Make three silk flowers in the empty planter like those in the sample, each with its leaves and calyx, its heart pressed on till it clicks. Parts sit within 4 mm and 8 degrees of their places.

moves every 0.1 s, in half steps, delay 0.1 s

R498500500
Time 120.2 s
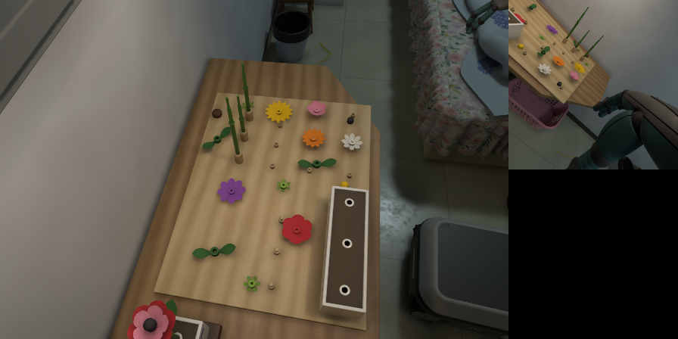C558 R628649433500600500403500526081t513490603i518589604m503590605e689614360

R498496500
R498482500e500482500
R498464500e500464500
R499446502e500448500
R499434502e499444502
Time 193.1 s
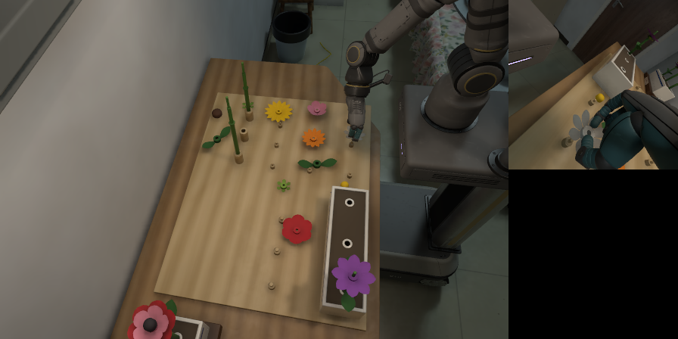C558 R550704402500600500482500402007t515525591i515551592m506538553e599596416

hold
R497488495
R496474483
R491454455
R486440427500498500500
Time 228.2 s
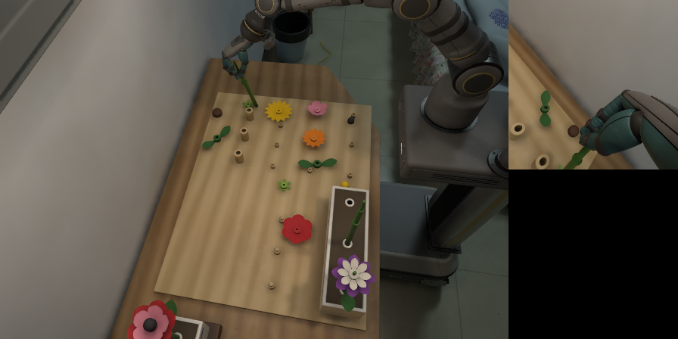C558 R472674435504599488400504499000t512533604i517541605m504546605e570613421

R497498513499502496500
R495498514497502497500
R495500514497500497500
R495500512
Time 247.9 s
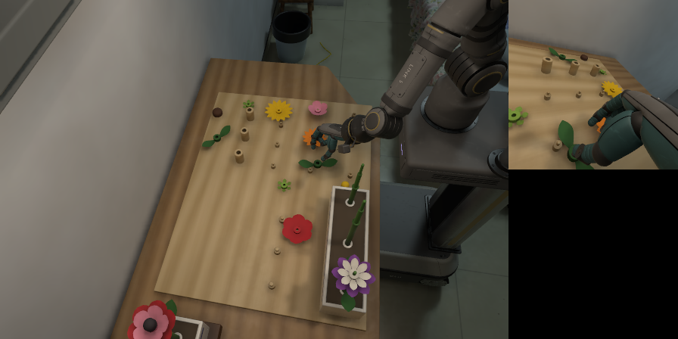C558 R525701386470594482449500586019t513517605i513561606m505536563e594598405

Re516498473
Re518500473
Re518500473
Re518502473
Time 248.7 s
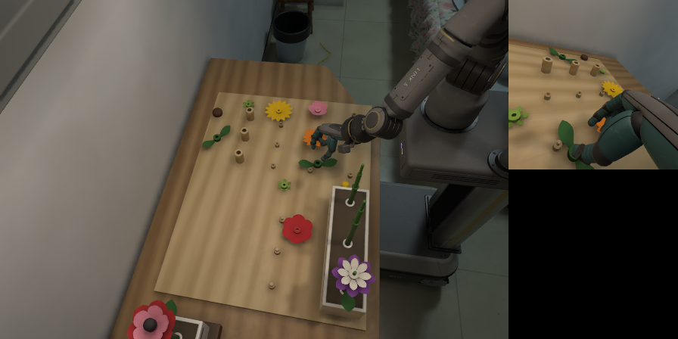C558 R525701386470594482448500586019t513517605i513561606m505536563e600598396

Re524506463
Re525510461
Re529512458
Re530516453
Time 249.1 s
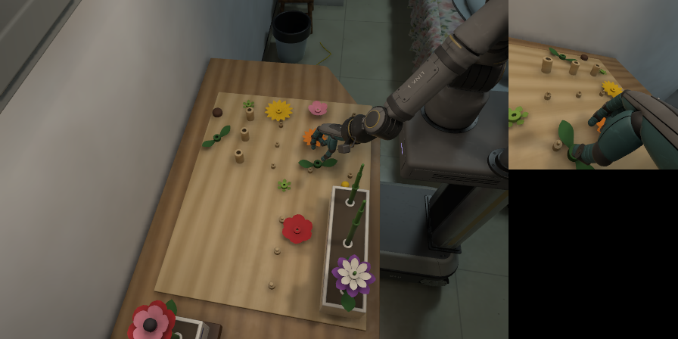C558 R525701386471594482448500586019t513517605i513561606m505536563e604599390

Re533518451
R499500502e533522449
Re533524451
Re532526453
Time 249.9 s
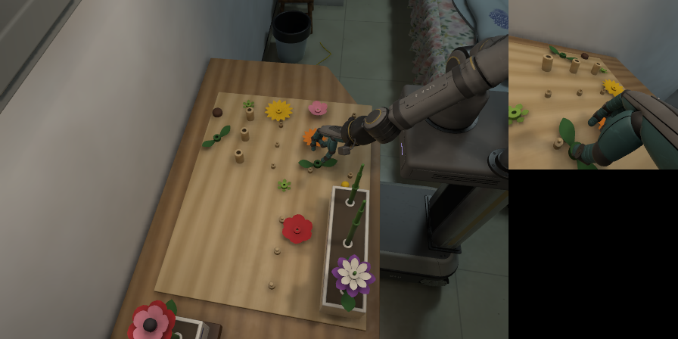C558 R525705386470594483449500586019t513517605i513561606m505536563e611607374

R500566502500502498500
R500554502
R499532502
R499514504500500500500
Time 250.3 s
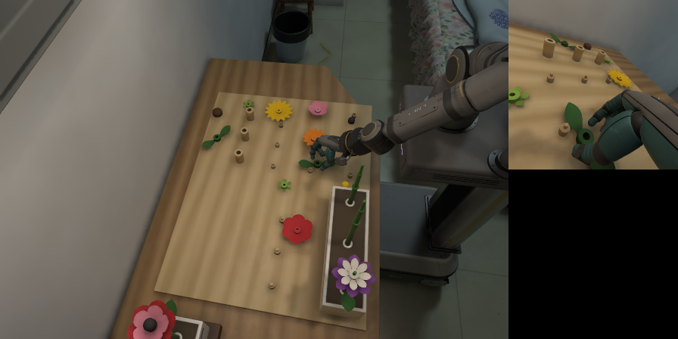C558 R525715386471594483449500586019t513517605i513561606m505536563e607614367

R500504502
hold
hold
Rt499502500i499497500
Rt500506500i500494500
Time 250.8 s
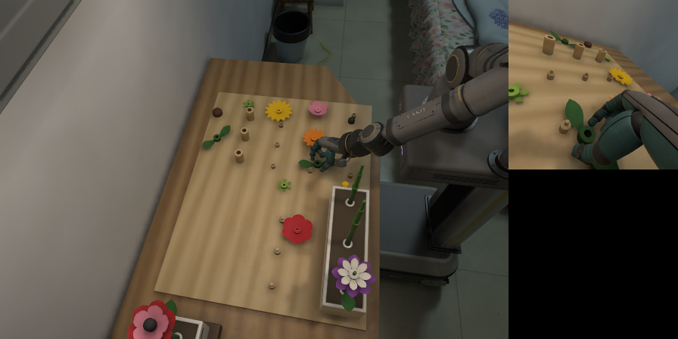C558 R525715386471594483449500586018t513518605i513560606m505536563e608615366

Ri500494500
Rt499506500i500493500
Rt499505500i500493500
Rt499505500i500493500
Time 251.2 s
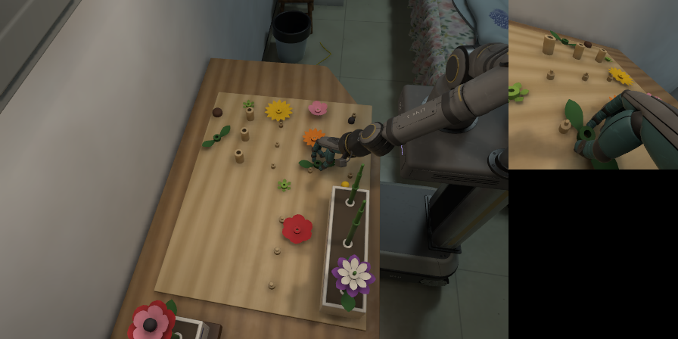C558 R525715386471594483449500586010t513523605i513554606m505536563e608615366

Rt500503499i501496499m500500499
Rt500507498i501492497m500500498
Ri501494498m500500497
R499492502t500505499i500496499
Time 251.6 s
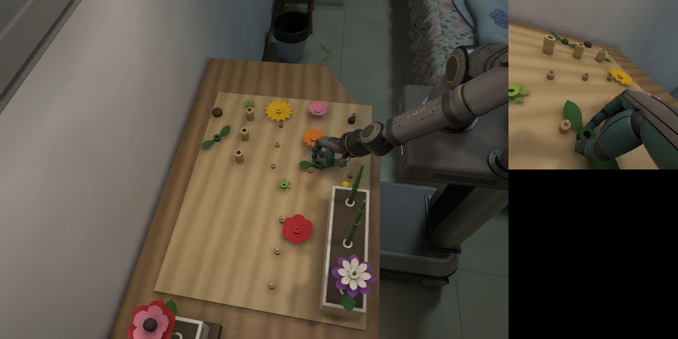C558 R525715386471594483449500586009t513523605i513552606m505537561e608615366

R499484502t500504499m500500497
R499468502
R499458502m500500498
R499452502
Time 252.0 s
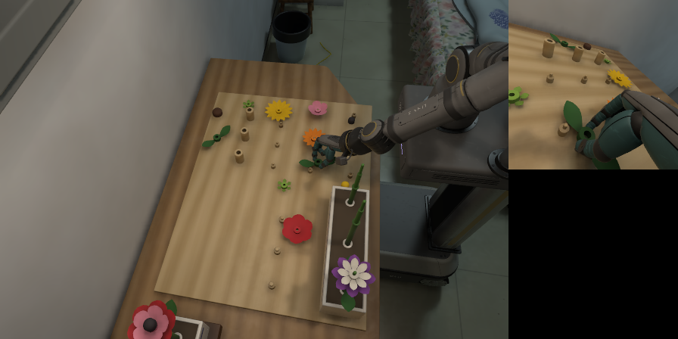C558 R525711387471594483449500586009t513523605i513552606m505537558e609611369

R498456500
R500470502
R499484502
hold
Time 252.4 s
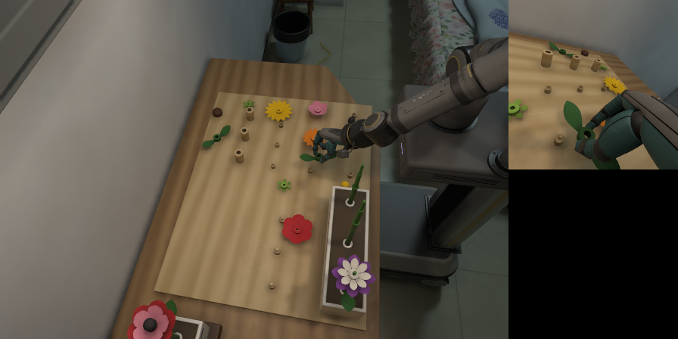C558 R525705386471594483449500586009t513523605i513552606m505537558e611607374

R499498502
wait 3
R491490498500498500500
R481478490500494500500
R458462473500484500500
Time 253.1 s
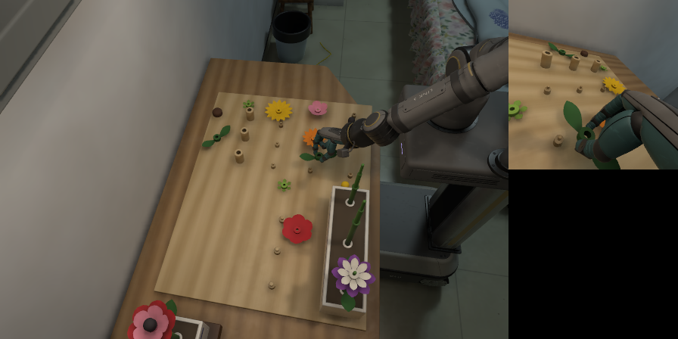C558 R524704386471594483449500586008t513523605i513552606m505537558e610607375

R438448458500476500500
R420436444498468500500
R412428435498462500500
R412424429498456500500
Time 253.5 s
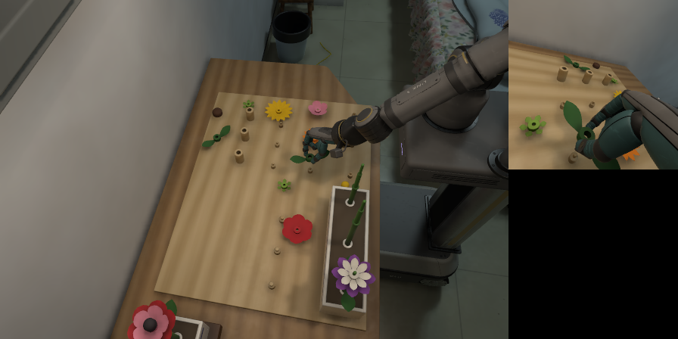C558 R514696379474594479438500578008t513523605i513552606m505537558e605604381

R418420426500452500500t501507498i501494498m500500499
R428418427500452500500i501493498
R439414429498452500500t501508498m500500498
R456410431498452500500i501492498
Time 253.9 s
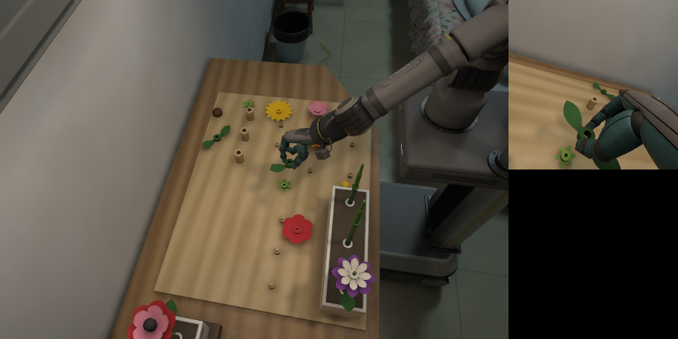C558 R500681365481594472417500556007t513524604i513552606m505537557e598602388

R472404431498452500500m500500498
R496402435498450500500
R517402442498450500500m500501498
R541404451500450500500t501506499i501494498
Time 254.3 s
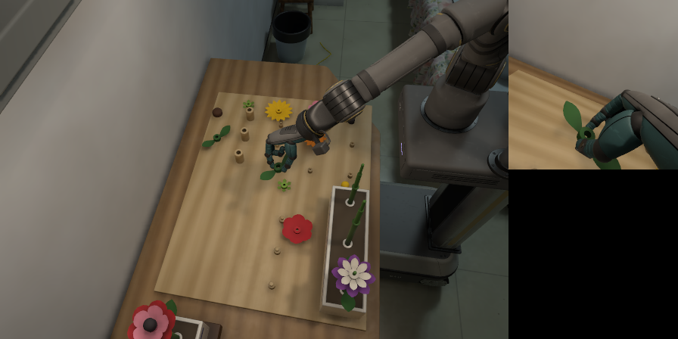C558 R497665353490594468405501531007t513524604i513551606m505537555e596600395

R562408460500452500500t501505499i500496498m500500501
R583414469500452500500
R598422482500452500500i501496499m500499502
R611430491500452500500
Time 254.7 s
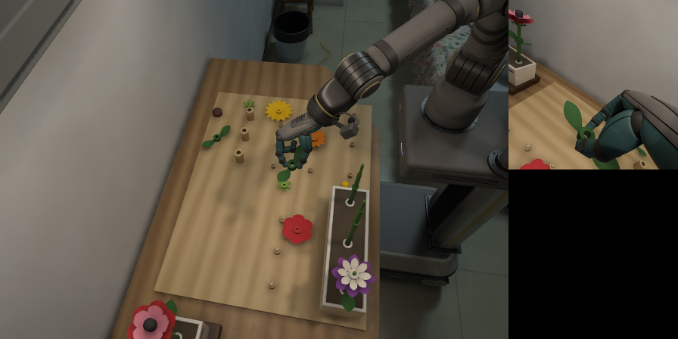C558 R510651347499594466400500504008t513524604i513552605m506537556e604596404

R619440497500454498500
R622452503500458498500t501506499i501494499
R617466508500464498500i500493498
R593486510500474498500t501507499i501492498m500501499
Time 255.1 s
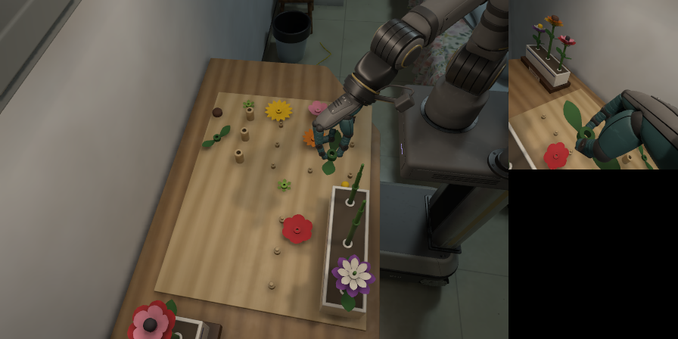C558 R530642346507594467402500479007t514525605i513552606m506537556e615594416

R566504508500482498500t501508498
R534522506m500501498
R514530505t501506498i501495498m500500499
R503526503t500504499m500499501
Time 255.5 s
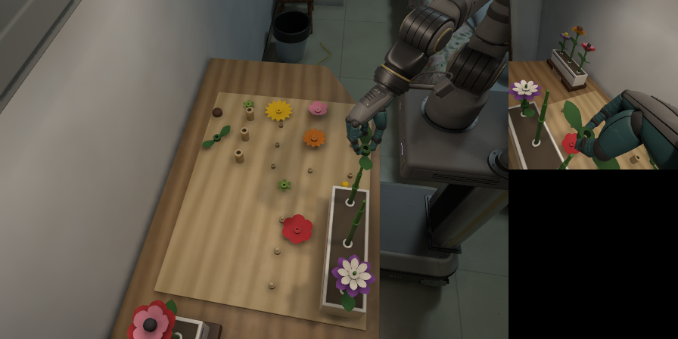C558 R539644347510594467404500471007t514525604i513552606m506538555e620594421

R499514502
Ri500495499
Rm500500501
hold
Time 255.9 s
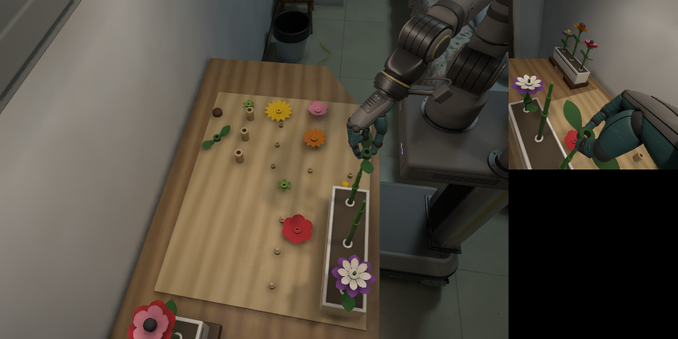C558 R539646347510594467404500471007t514524605i513552605m506537556e619594421

hold
R500512502500500502500
R500526502501500504500
R500540502
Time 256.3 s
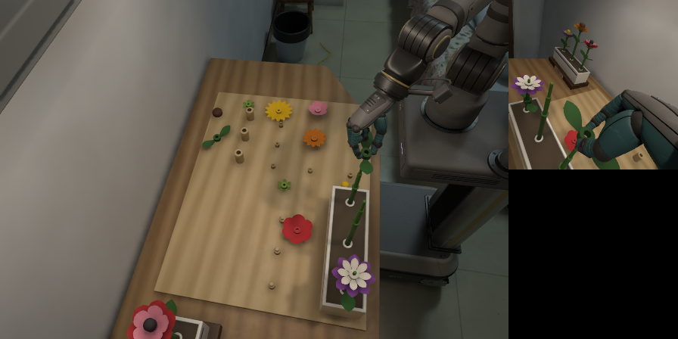C558 R539647347509594468404500471007t514524605i513552606m506537556e620594421

R500546502
R499544502501500498500
R496540501504500493500
R494538500506500482500
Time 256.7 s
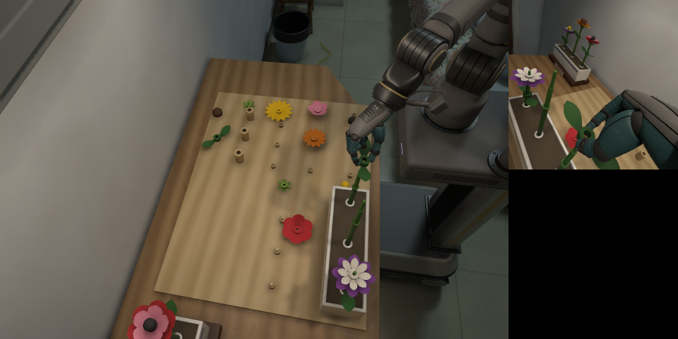C558 R539655347510594469404500471007t514524605i513552606m506537556e618594420

R491538498508500475500
R491536498506500476500
R492530500505500480500
R494524501
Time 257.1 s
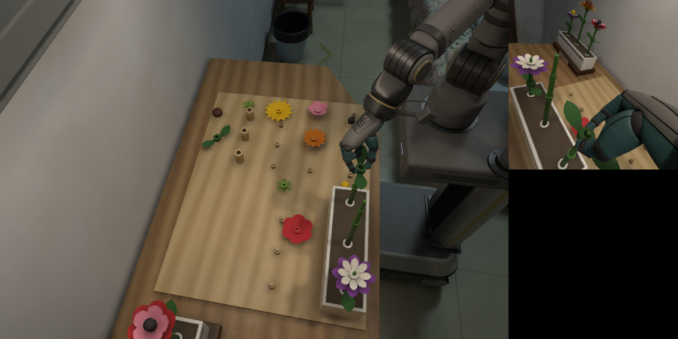C558 R538661346522593472405514472007t514524605i513552606m506537556e613594414

R499520502501500498500
R501516504498500509500
R505512505494500518500
R507510504492500525500
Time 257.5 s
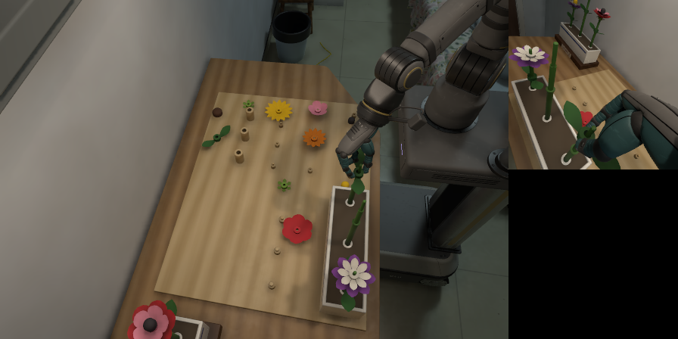C558 R538664347520594472405512472008t513524605i513552606m506537556e613594414

R509508504492500525500
R507510504494500518500
R503512503497500511500
R501512504
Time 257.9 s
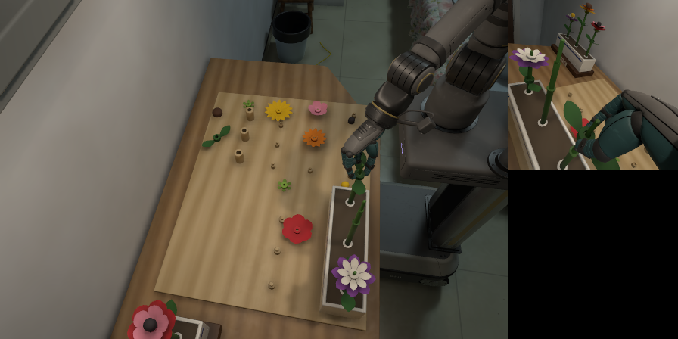C558 R539665347509594468404500472009t513523605i513552606m506537556e616594417

R499506502
hold
hold
R499510502
R499522502
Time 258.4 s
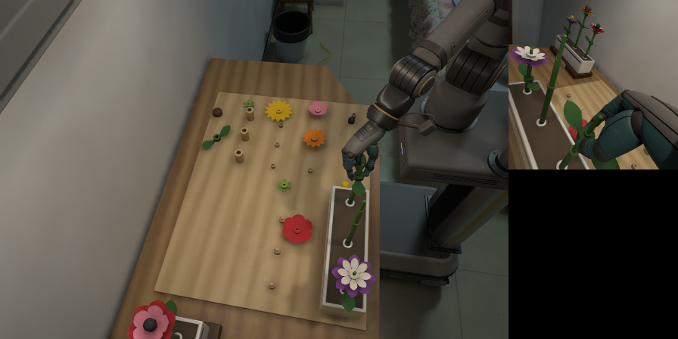C558 R539667347508594468404499471009t513523605i513553606m506537556e616594417

R499538502
R498546500
R498544500
R499534502t501505499i501496499
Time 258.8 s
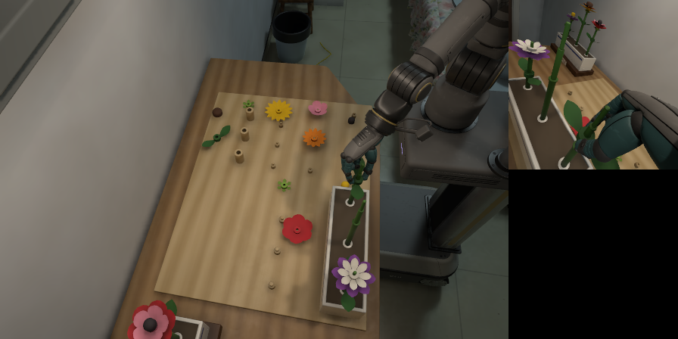C558 R539674347508595468404499471009t513523605i513553606m506537556e614594415

R499518502t500502500i500498500
R500508502t500499500i500501500
Rt500499500i500501500
Rt500498500i500502500
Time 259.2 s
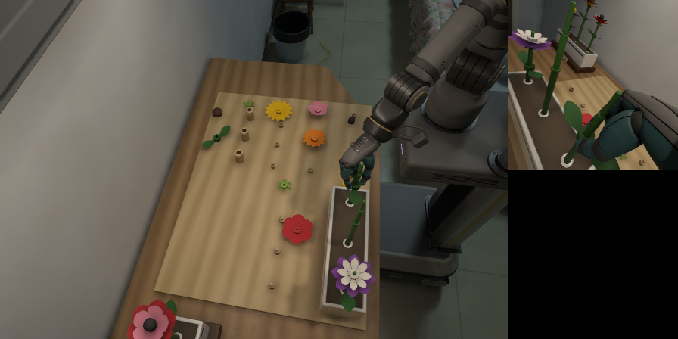C558 R539676347508595468404499471011t513522605i513554606m506537557e613594414

Rt500497500i500502500
Rt500495500i500507500m500500501
Ri500506499m500499503
Rt500498499m500500504
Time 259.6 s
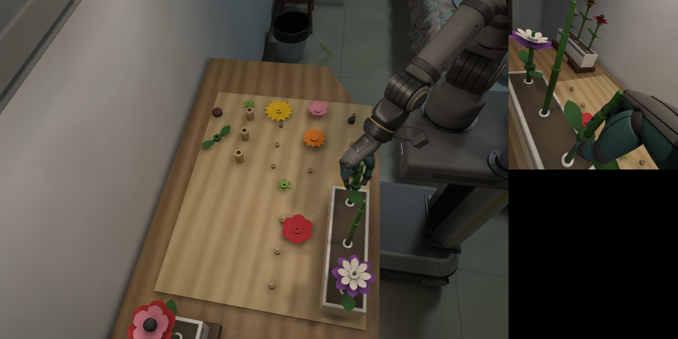C558 R539676347508595468404499471017t513518605i513559606m506536558e613594414

Rm500500504
hold
hold
Rt499500500m500500501
Ri500499500
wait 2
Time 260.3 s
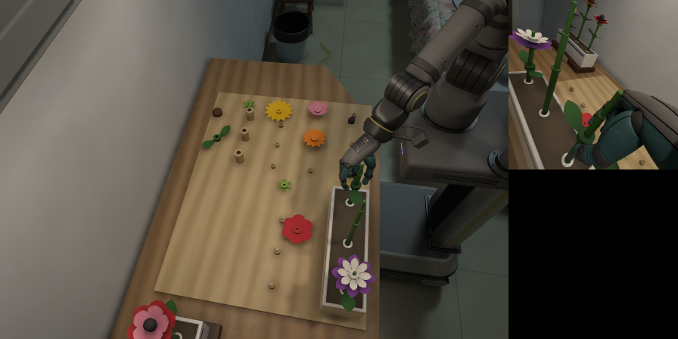C558 R539676347508595468404499471018t512517604i513560605m506536562e613594414

R499484502
R499466502
R499430502
R499400502i500501500
R497374503e526502539
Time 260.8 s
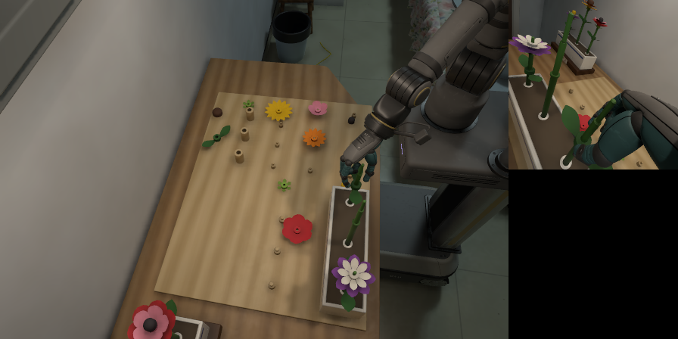C558 R539667347508594468404499471018t512517604i513560605m506536562e616594417

R492368502500502500500
R467388506500506500500
R436418510500512500500
R400460519500516500500
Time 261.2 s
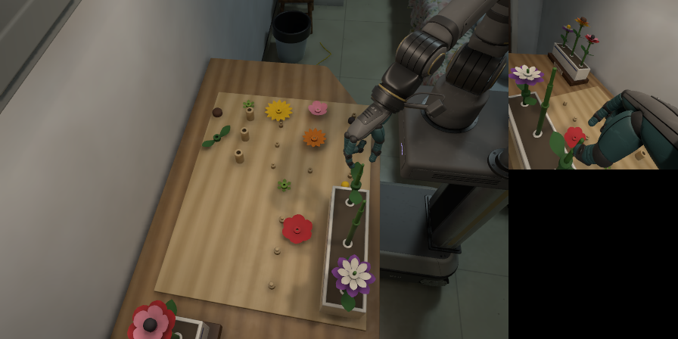C558 R537649347507595468404499473019t512517604i513561605m506536562e618594419

R377492527498518499500
R365520538498522499500
R366536548498524500500
R371548555500526502500
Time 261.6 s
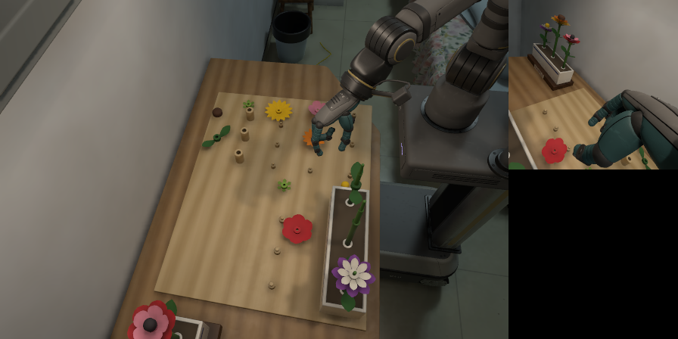C558 R517648352505594467401500484019t512517604i513561605m506536562e607594409

R375552560500526502500
R378558565500528500500
R383562568498530500500
R388566573498530500500
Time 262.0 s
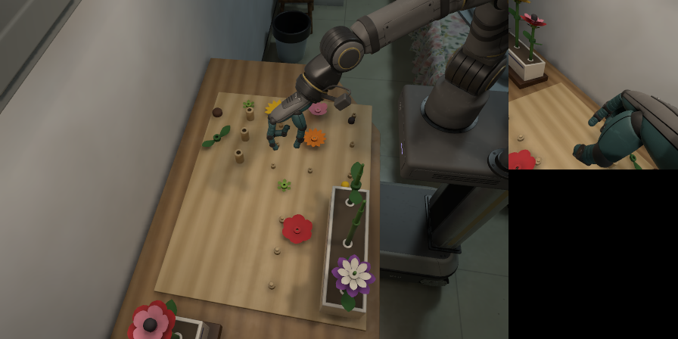C558 R496656362500594467400500499019t512517604i513561605m506536562e594598401

R394568578498530500500
R399568583500530500500
R404570586500530500500
R407570591500528502500
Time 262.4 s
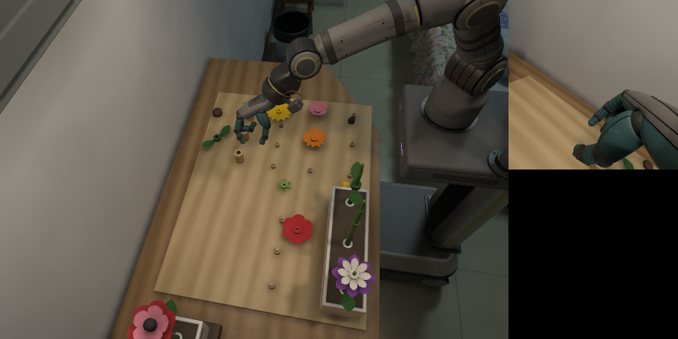C558 R477669377494594467402500518019t512517604i513561605m506536562e581606398

R412572594500528502500
R417574599499526502500e427564506
R422576600498526500500
R429578602498524500500
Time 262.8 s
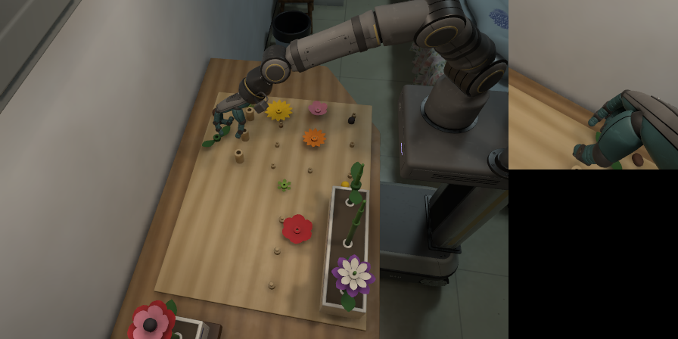C558 R464680391490594468405500531019t512517604i513561605m506536562e568616399

R435578603500522500500
R449576593500518502500
R462570578500514502500
R477560549
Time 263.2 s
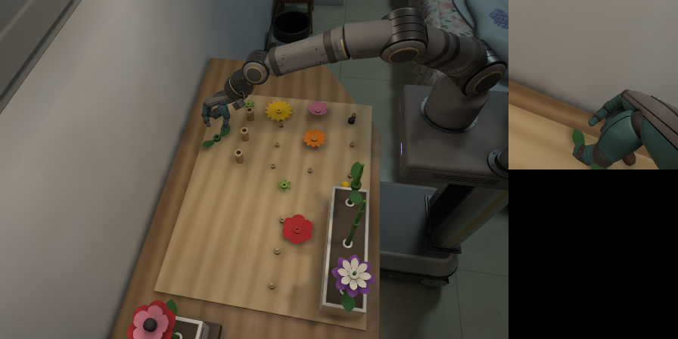C558 R454693407486594469409501542019t512517604i513561605m506536562e559628404

R488548526
R496530509
hold
hold
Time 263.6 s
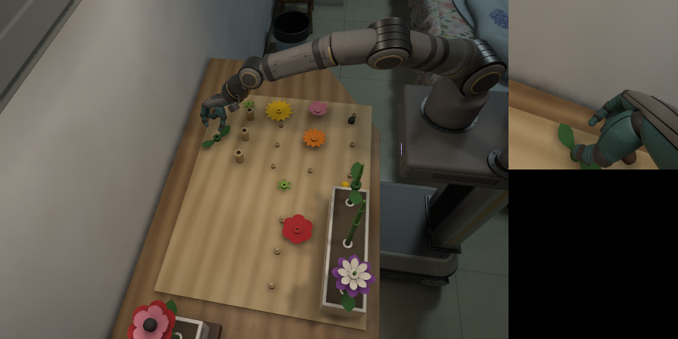C558 R451701412485594469410500545019t512517604i513561605m506536562e557632406

hold
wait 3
R502498501
hold
hold
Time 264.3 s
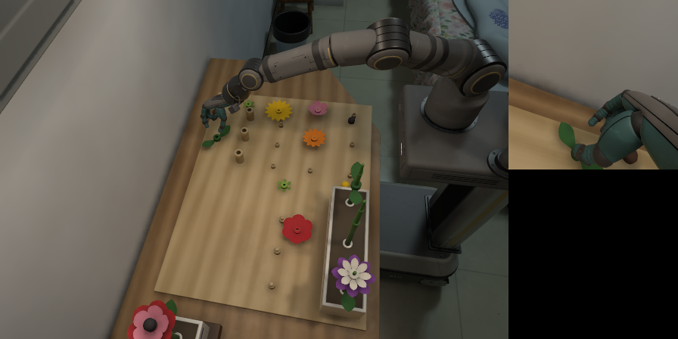C558 R452701412485594470411500545019t512517604i513561605m506536562e557632406

R502498500
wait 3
R501508504
R500520506500502500500
R499540511
